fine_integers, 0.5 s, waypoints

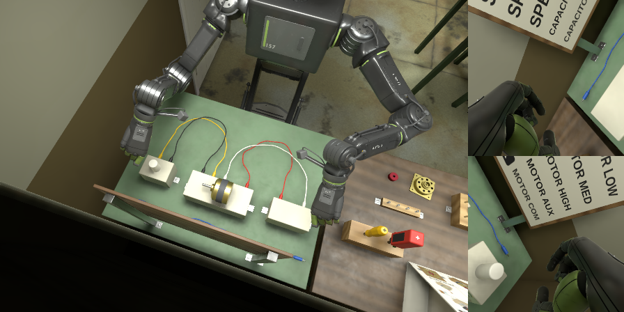R 606 -338 233, 8 -41 -91, 98 21 -1, 13, tips 17 27 107, 17 67 108, 7 44 74, -10 40 66, -21 39 59. L 606 278 233, 8 41 -91, -98 20 1, 13, tips 18 -27 107, 17 -67 108, 7 -43 74, -10 -40 66, -21 -39 59. Base. Camera 832 48 1057, -36 -10 -93, -33 95 2
60642,-33807,23251,17421,21689,-3986,1346,1748,2695,10658,1722,6725,10757,661,4357,7413,-1003,4007,6600,-2137,3856,5908,60568,27786,23295,-17546,21622,3973,1304,1750,-2714,10661,1734,-6698,10771,657,-4337,7427,-1022,-4004,6574,-2122,-3911,5946,0,0,0

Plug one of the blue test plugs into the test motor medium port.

59970,-33838,23639,17420,21654,-3948,1313,1825,2711,10605,1719,6723,10751,662,4342,7336,-1008,3998,6604,-2063,3872,5862,59905,27828,23734,-17544,21585,3925,1307,1739,-2710,10662,1652,-6759,10766,657,-4347,7363,-1029,-3993,6568,-2151,-3914,5883,2579,0,5
